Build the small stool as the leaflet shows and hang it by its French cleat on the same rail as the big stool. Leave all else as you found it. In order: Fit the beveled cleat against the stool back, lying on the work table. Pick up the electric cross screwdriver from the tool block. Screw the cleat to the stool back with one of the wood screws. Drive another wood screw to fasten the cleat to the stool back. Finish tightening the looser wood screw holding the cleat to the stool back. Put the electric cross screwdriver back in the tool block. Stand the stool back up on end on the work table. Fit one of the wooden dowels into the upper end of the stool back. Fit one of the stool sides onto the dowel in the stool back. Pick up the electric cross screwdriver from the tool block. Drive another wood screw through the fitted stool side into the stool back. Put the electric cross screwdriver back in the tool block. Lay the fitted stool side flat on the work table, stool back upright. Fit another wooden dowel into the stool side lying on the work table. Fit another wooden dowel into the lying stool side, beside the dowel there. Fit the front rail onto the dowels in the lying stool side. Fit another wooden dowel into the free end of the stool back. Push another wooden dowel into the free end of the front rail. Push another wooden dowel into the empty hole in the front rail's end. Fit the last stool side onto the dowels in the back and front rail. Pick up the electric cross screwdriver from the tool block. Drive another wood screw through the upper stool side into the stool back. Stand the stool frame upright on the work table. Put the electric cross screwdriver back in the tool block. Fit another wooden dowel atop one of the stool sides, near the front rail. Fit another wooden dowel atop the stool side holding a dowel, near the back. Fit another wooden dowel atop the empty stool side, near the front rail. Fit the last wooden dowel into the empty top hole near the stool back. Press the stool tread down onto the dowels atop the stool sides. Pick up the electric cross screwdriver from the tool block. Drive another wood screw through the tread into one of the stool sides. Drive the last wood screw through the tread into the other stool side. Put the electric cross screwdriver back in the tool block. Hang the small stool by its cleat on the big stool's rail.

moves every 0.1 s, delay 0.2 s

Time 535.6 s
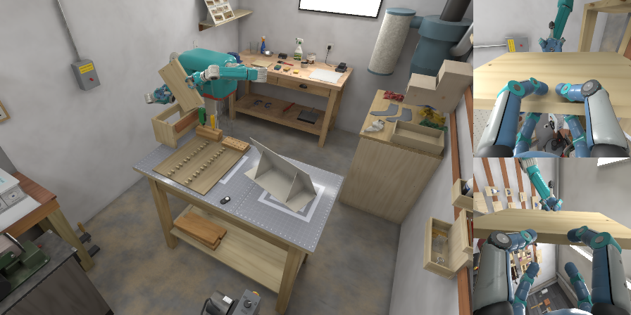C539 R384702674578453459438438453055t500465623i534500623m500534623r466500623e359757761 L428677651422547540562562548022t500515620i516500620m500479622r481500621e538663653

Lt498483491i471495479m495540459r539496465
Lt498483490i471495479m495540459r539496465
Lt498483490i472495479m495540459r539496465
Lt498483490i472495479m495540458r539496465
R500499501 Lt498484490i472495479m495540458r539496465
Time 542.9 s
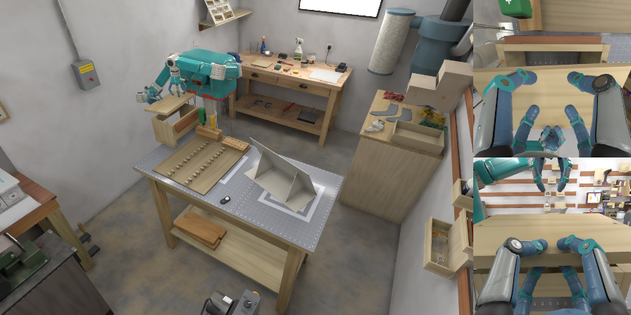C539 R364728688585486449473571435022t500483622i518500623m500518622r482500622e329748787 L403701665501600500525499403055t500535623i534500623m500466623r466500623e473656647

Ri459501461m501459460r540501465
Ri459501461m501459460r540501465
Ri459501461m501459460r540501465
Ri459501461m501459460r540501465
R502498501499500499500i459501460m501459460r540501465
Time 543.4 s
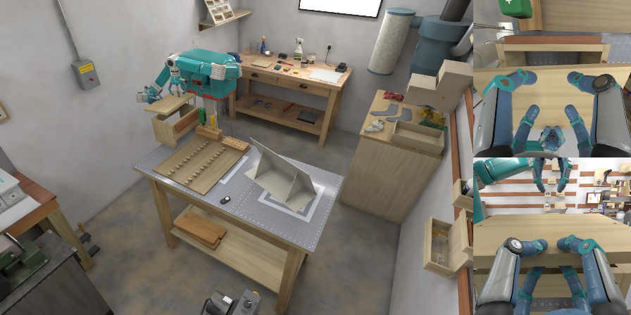C539 R364728688585486449472570435022t500483622i518500623m500518622r482500622e329748787 L403701665501600500525500403055t500535623i534500623m500466623r466500623e473656647

R505500499500500500500i459501460m501459460r540501465
R509502496500501501500i459501460m501459460r540502465e499499498
R512503494501502502500i459501460m501459460r540502465e499499498
R512503494501502502500i459501460m501459460r540502465 L501501501
R513504494501502502500i459501460m501459460r540502465 L501505501
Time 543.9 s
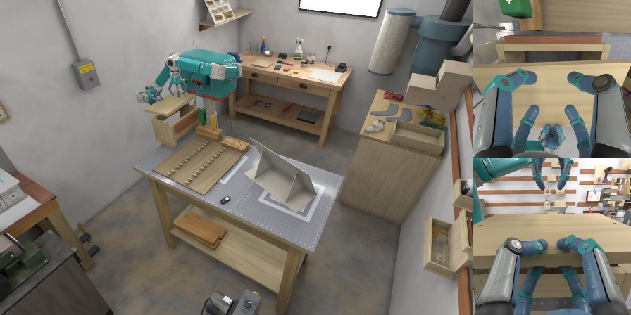C539 R366729687585488449471570435022t500483622i518500623m500518622r482500622e329747786 L403701665501600500525500403055t500535623i534500623m500466623r466500623e473656647

R513504494501502502500t500528480i459501460m501459460r540502465 L501512501
R510504495501501502500i459501460m501459460r540502465 L501521501500501501500
R507503497500501501500i459501460m501459460r540502465 L501528500
R504503499i459501460m501459460r540502465 L501530500
R502502501i459501460m501459460r540502465 L502530500e501514496
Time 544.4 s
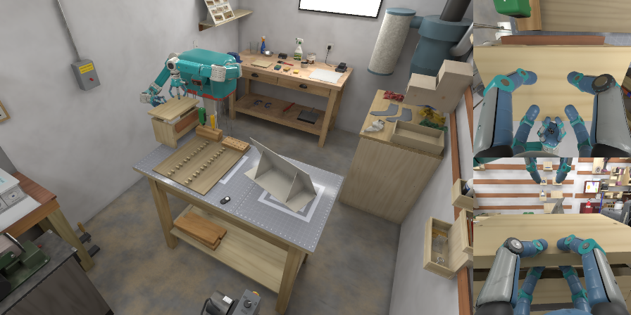C539 R372732684584496445464570439022t500483622i518500623m500518622r482500622e328747785 L404707665501600500524500403055t500535623i534500623m500466623r466500623e473659646

R500501502i459501460m501459460r540502465 L502529500e502513496
R500501501i459502460m501459460r540502465 L502526500e500513497
R501501501i459502460m501459460r540502465 L501520501500501501500
R501501501i459502460m501459460r540502465 L501513501
Ri459502460m501459460r540502465 L501509502500500500500
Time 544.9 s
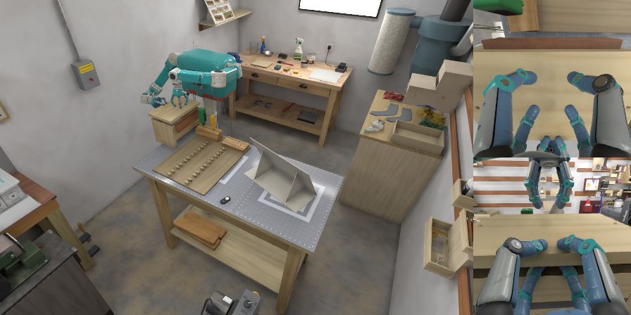C539 R373735683583497445463570439022t500483622i518500623m500518622r482500622e329748785 L404724664500600500524500403055t500535623i534500623m500466623r466500623e473667644

R501498501i459502460m501459460r540502465 L501507502
Ri459502460m501459460r540502465 L500505501
R501498501i459502459m501459459r540502465 L500503501
Ri459502459m501459459r540502465 L501503501
R501499501i459502459m501459459r540502465 L501503501
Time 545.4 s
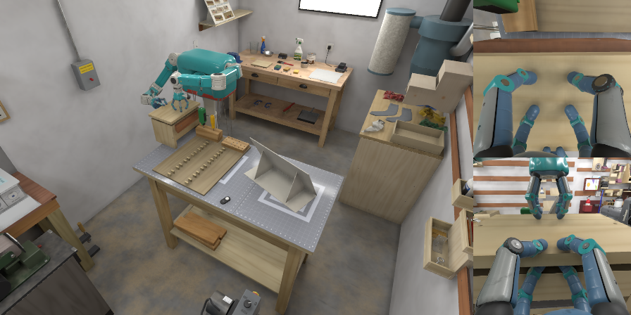C539 R373736683583497445463570440022t500483622i518500623m500518622r482500622e329748785 L404730664500600500523500403055t500535623i534500623m500466623r466500623e473671643

Ri459502459m501459460r540502465 L501503501
Ri459502459m501459460r540502465 L501504501
Ri459502459m501459459r540502465 L501505501r499500500
R501499500499500498500i459502459m501459460r540502465 L501506501
Ri459502459m501459460r540502465 L501508501
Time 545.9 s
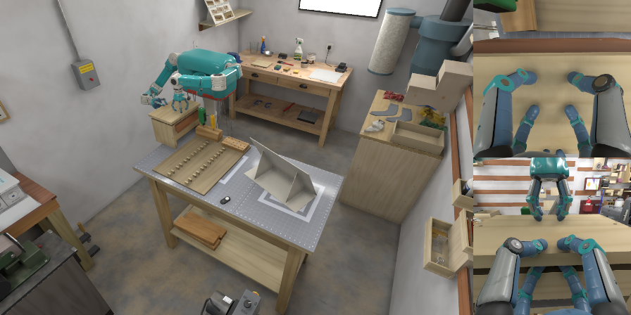C539 R373736683584497445463570439022t500483622i518500623m500518622r482500622e329748784 L404731665500600500523500403055t500535623i534500623m500466623r466500623e473672643

Ri459502459m501459460r540502465 L501508501r499500501
Ri459502459m501459460r540502465 Lm500499501
Ri459502459m501459459r540502465
Ri459502459m501459459r540502465
Ri459502459m501459459r540502465
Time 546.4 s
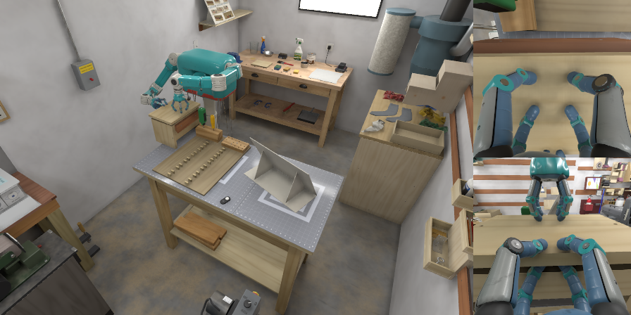C539 R373736683584498445463570440022t500483622i518500623m500518622r482500622e329748784 L404731665499600500523500403056t500535623i535500623m500466622r466500622e473672643

Rt500518490i470502479m501470479r528502482 Li501500501
Rt500503499i494500498m500494498r505500498 Lm500499502r498500502
Rt500499500i501500500m500501500r499500500
Rt500498500i502500500m500503500r497500500
L500508501
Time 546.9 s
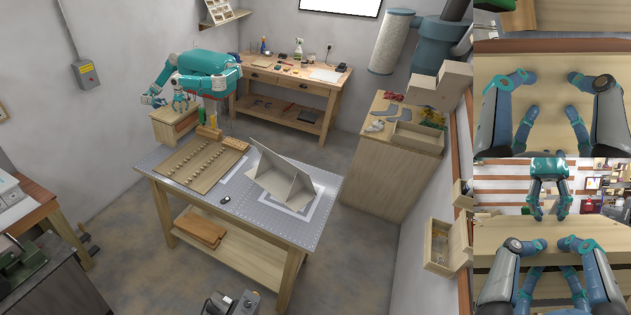C539 R373736683584497445463570440023t500482622i518500623m500518623r482500623e329748784 L404731665499600500523500403055t500535623i535500623m500466623r466500623e473672643

Ri501500500
Ri501500499 Lm500498501
Lr497500501
R499499502t500498500i502500500m500501500r496500500 L501506501
R491499508m500501499 L501503501
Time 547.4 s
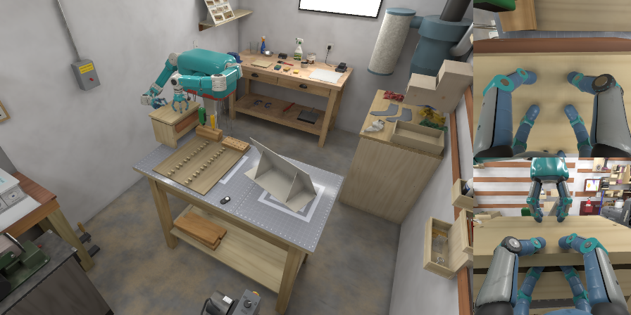C539 R373736683584496445464570439029t500480623i520500623m500522623r480500622e330748784 L404731665499600500523501403055t500535623i535500623m500466623r466500623e473672643

R485498511499499502500t500497500i504500500m500502499r495500500 L501501501r496500501
R484494510498494509500t500497500i504500500m500502499r497500500
R490490506497489516500t500496500i504500500m500504500r497500500 Lm500498501
R497488501496486521500m500503501 Li501500500
R503486498495483524500t500497500i503500500m500503501
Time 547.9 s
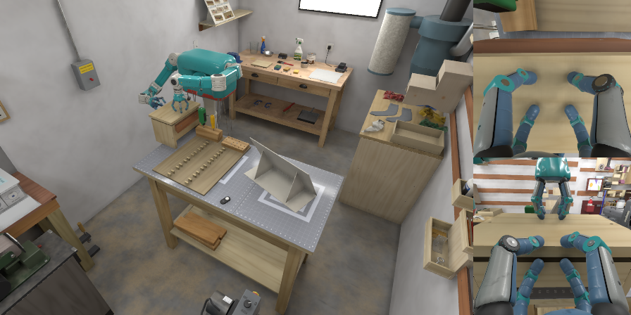C539 R368735687586499449462567436034t500477623i524500623m500524622r474500623e327746786 L404731665500600500523500403055t500535623i534500623m500466623r465500623e473672643

R505485496494482525500
R505485496494483525500t500497500i503500500m500502500r498500500
R506486496495483525500
R507487496495482526500t500497500i503500500m500502500r497500500
R508488495495482526500m500502500 Lm500497500
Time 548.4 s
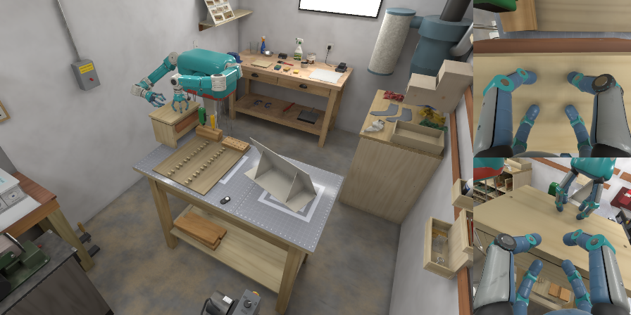C539 R368729686590535474460543419042t500472623i528500623m500528623r472500623e316730770 L404731665500600500523501403056t500535623i535500623m500466624r465500623e473672643

R509490494495483525500t500498500i502500500m500502500r498500500 Lr497500500
R511492494494483525500m500502500
R512494494494483525500t500498500i502500500m500502500r498500500
R513495494495482525500m500502500 Li499500500
R513496493495482525500t500498500i502500500m500503500r497500500 Li499500500
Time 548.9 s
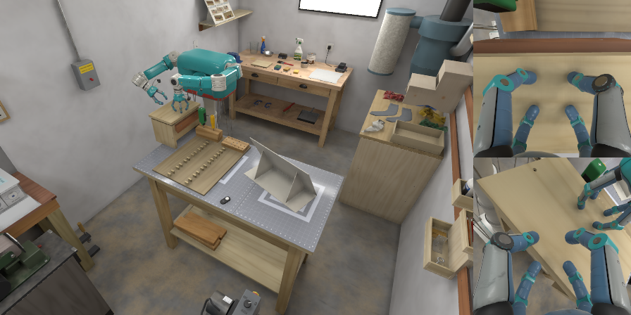C539 R372725684569572495475517405048t500469623i531500623m500531623r469500623e314712751 L404731665500600500523500403056t500535623i535500623m500465623r465500623e473672643

R514497493494483525500m500502500r498500500 Lm500498500
R514498493494483525500t500498500i502500500m500502500r498500500e517467471 Lr498500501
R515498493494482525500e518462473 Lr499500501
R513501494495484523500e519471477
R510508496496489517500e516485484 Lm500500501
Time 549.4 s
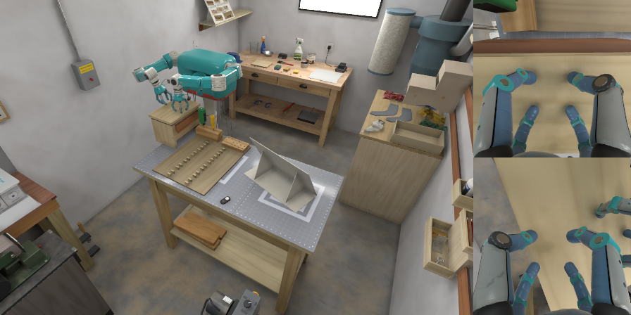C539 R378725680528596503505502400054t500466623i533500623m500534623r466500623e321696734 L404731665500600500523500403057t500535623i535500623m500464623r464500623e473672643

R506511498498493511500e509490491 Lm500501500
Li501500500m500502500
R501501500500499501500 Lr499500500
Li501500500m500502500
Lm500501500
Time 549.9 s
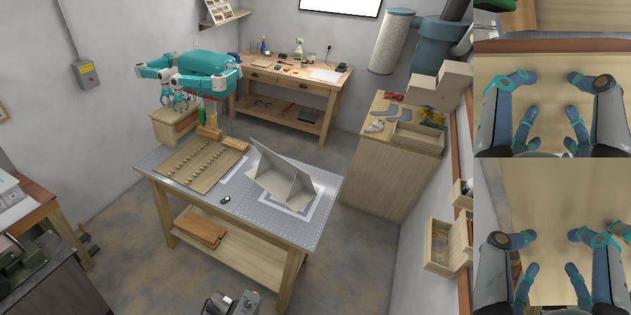C539 R381729678500600500523500403056t500465623i534500623m500534623r465500623e328686727 L404731665499600500523500403057t500535623i534500623m500464623r464500623e473673643

hold
R500499501 Lr499500500
R500500501 Lr500500501
R500501500
hold
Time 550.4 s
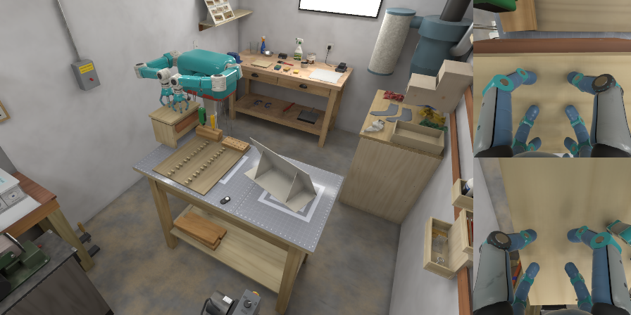C539 R381728678500600500524500403056t500465623i534500623m500534623r465500623e328686727 L404731665500600500523500403056t500535623i535500623m500465623r465500623e473672643

Lm500501500
Lm500501500
Lr499500500
R501501501 L501502501m500501500r499500500
R501503501 L501504501r499500500
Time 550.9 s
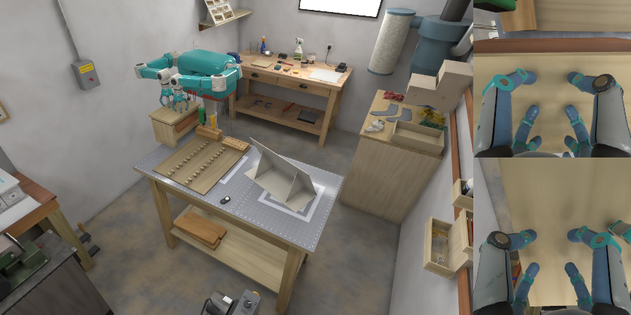C539 R381729678500600500524500403056t500465623i534500623m500534623r465500623e328686727 L404731665499600500523500403056t500535623i535500623m500465623r465500623e473672643

R501505501 L501505501r499500500
R500506501 L501507501r500500501
R500506500 L501509501i500500501r500500501
R500506500 L501511501r500500501
R500507500 L501512500r501500500
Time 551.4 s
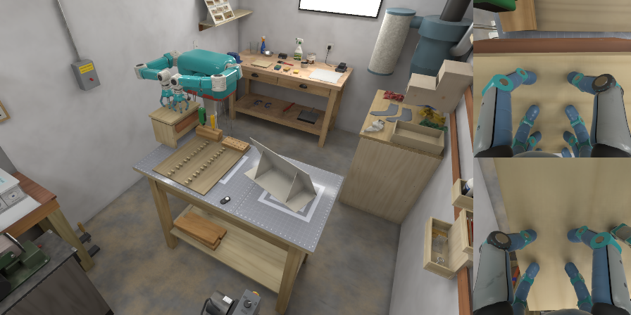C539 R382731678501600500524500403056t500465623i534500623m500534623r465500623e328688727 L404732665499600500523500403056t500535623i535500623m500465623r465500623e473673643

R500509500 L501514500r501500500
R500511500r500500501 L501515500r501500500
R500513500t500499501r499500501 L501516500
Rt500504500i493500499m500493499r506500500 Lm500501501
R500512500t500509498i486500497m500486496r513500497 Li499500502
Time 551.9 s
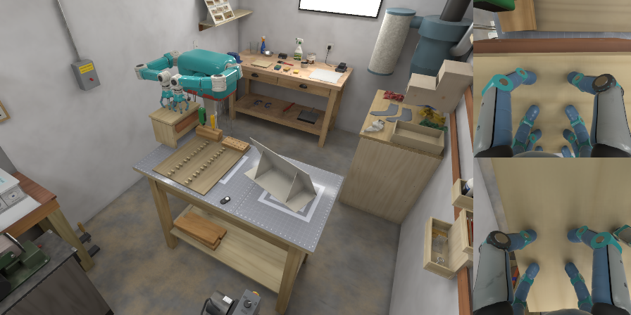C539 R382733678500600499523499403056t500465622i534500622m500535623r465500622e328689727 L404732665499600500523500403056t500535623i535500622m500465623r465500623e473673643

Rt500513497i480500495m500480494r519500495
Rt500511498i488500497m500488497r515500497
Rt500497502i512500503m500512503r490500503
R500510496t500494503m500516505 L501516500
R500512496t500493503 L501517500
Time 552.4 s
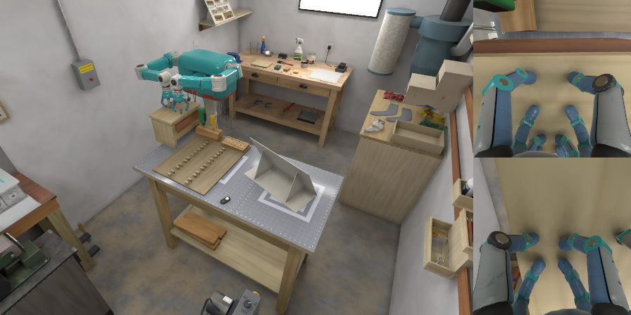C539 R381734679499600501524501403035t500470620i518500619m500518618r480500619e328689727 L404733665500600499523500403056t500535623i535500623m500465623r465500623e473673643

R500514498t500494504i512500503m500512503r488500503 L501518500
R499515498t500494504i511500503m500512503r488500503 L501519500
R499516498t500493504i511500503m500512503r488500503 L501520500r501500501
R499518499t500493503i510500502m500511502r489500502 L501520500t500501500
R499519499t500493502 L501520500i499500503m500500502
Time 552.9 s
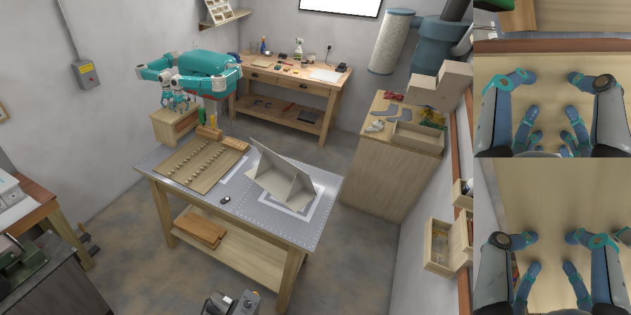C539 R382733678500600500524500403050t500468623i531500622m500531622r469500622e328689727 L404733665500600500523500403056t500535623i535500623m500465623r465500623e473674643

R499520499t500492502i509500502m500509502r491500502
R499520499i509500501
hold
Rt500491502m500509502 Lt500499500
hold
Rt500489502i509500502m500511502r489500502 Lt500501500i501500502m500498501r499500500
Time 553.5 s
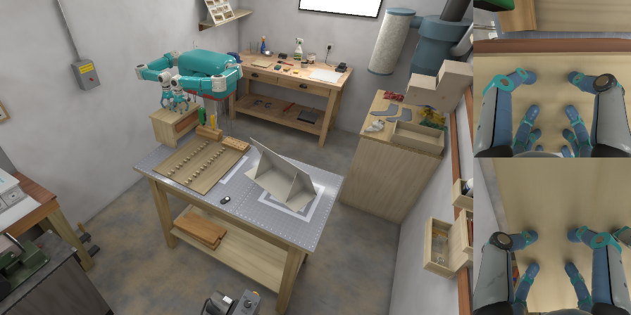C539 R382734678500600500524500403054t500467623i535500623m500534623r466500623e328689727 L404733665500600500523500403056t500535623i535500623m500466623r465500623e473674643

R499516499t500488502 L501515500t500502500
R499510499t500487502m500512502 L501510500i502500502m500497501
R499501500r489500502 L501500500t500502500r498500501
R498491499t500490501i507500501r490500502 L500490500t500502500i503500502m500496501
R493486490t500499499i502500500 L493486489i504500502
R488486480t500507499i495500499m500496499r503500499 L485488476t500500501i501500499m500500499
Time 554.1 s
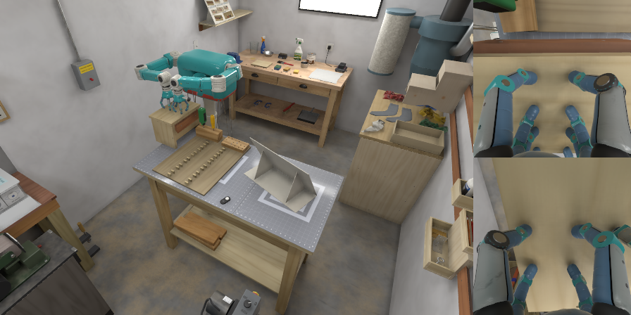C539 R382733678500600500524500403073t500456625i542500625m500542624r459500624e328689727 L404733664501600501523501403059t500537623i535500624m500464624r464500623e473674643

R482492468t500508499i493500499m500492499r508500499 L479495465t500499500r501500499
R476498458t500506499m500492499r508500499 L475499458i499500498e482502507
R473502454m500495499r505500499 L474501456
R474502457499500500500 L475501459
R483503472 L484503474
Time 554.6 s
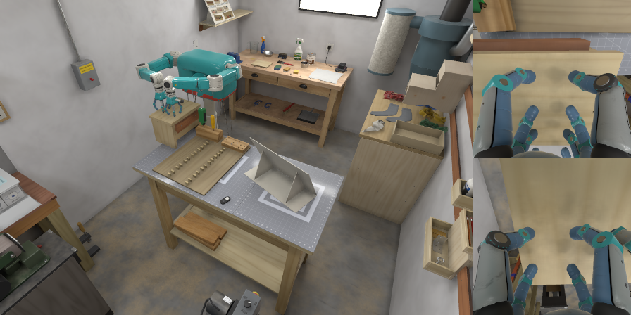C539 R372729662501600500523500403062t500463623i538500624m500538624r462500624e332686723 L394730648500600501523501403060t500536623i536500623m500463623r464500623e467673645

R494506489 L494505491499500501500
R499507498 L500507500
R501508500 L501508502
R501509501 L500508501
R501509501 L500507501
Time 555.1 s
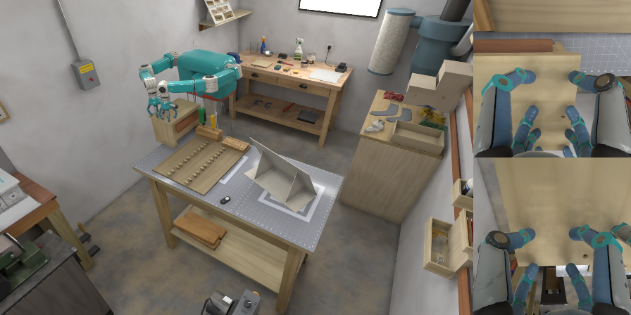C539 R366732651500600500524500403060t500463623i537500624m500537623r464500623e339686719 L388733638500600500523500403059t500536623i536500623m500463623r464500623e460677649

R500511501 L500510500
R500515501 L500514500i500500501
R500518501 L500517500r499500501
R500521500r500500501 L500519500
Rt500504500i493500499m500492499r507500499 L500519500i500500502
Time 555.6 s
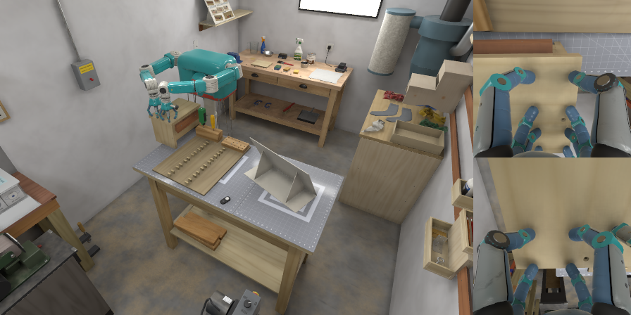C539 R366734651500600498524499403060t500463622i537500623m500537623r463500623e340687719 L388734638499600500523500403060t500536623i537500622m500463622r464500623e460678648

R500520501t500510498i485500497m500484496r515500497 Lt500501501m500501502
Rt500516496i477500493m500477492r523500493 Li500500503
Rt500514497i482500495m500484495r518500495
Rt500506501i497500500m500499500r503500500 Lm500500502
R501517494t500493505i518500506m500519506r482500506 L500520499
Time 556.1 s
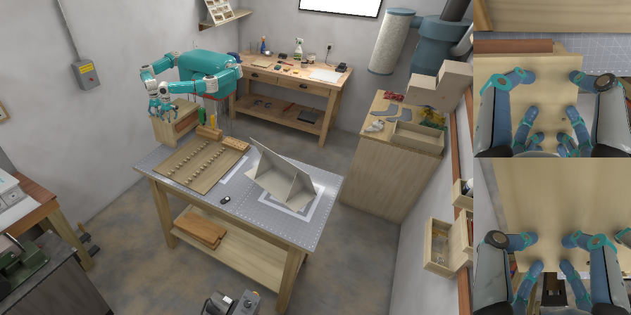C539 R366735653499600501524501403037t500469619i521500618m500520618r479500618e340688719 L388734638499600499523500403059t500537623i536500622m500464622r464500623e459678649

R501518493t500491506 L500521499t500499500i501500503m500499502
Rt500491505i516500504m500517504r484500504
Rt500491504i515500503m500514503r486500503 Lm500498502r499500500
R498502497501500500500i514500503m500513503r487500503 L498501496
Rt500491503i513500502m500512502r488500502 Lt500498500
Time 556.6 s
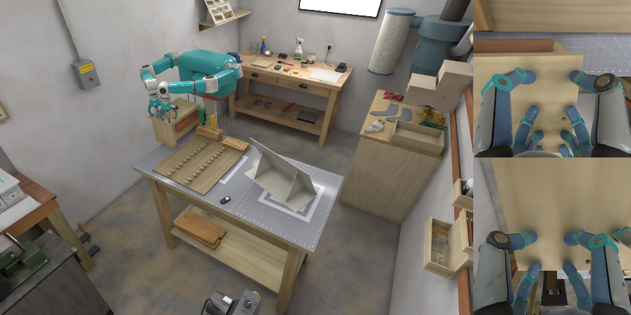C539 R366734652499600500524501403051t500467622i530500621m500531622r470500622e340687718 L388734638500600500523500403059t500537623i536500622m500465623r464500623e459678649

Rt500496501i510500501m500510501 Lt500499500i502500502m500498501
Rt500503499i503500500m500508501r498500500 Li500500501m500500499
Rt500504499
R501507500t500504499i500500501r502500500 L500506500i501500500m500501499
R501513500i499500501m500503501 L501512500
